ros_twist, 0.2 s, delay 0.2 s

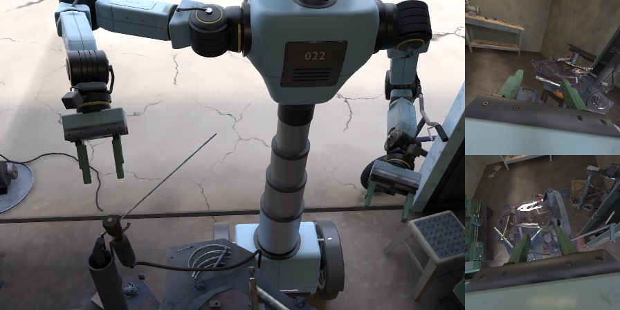R 390 -447 390, 75 13 -64, 16 -99 -1, 50. L 359 161 194, 89 -45 -11, -45 -89 1, 75. Camera 909 -221 989, -68 3 -73, 4 100 0

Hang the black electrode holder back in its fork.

right_twist: {linear: {x: -0.001, y: -0.001, z: 0.003}, angular: {x: 0.00, y: 0.00, z: 0.00}}
right_gripper: {position: 0.050}
left_twist: {linear: {x: 0.000, y: 0.000, z: 0.000}, angular: {x: 0.00, y: 0.00, z: 0.00}}
left_gripper: {position: 0.075}
